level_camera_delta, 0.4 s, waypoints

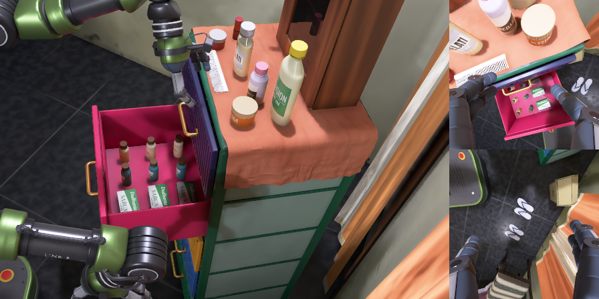R -122 967 366, 0 100 0, 100 0 2, 126, tips 0 -75 146, 12 74 147, -12 74 147. L 19 737 781, 43 89 12, -20 23 -95, 79, tips 0 49 146, 12 -48 147, -12 -48 147. Camera 1912, 9 77 63, 99 -11 0

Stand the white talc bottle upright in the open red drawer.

R500500500500500500500 L626440529487449481501t500500500i500500500m500500500
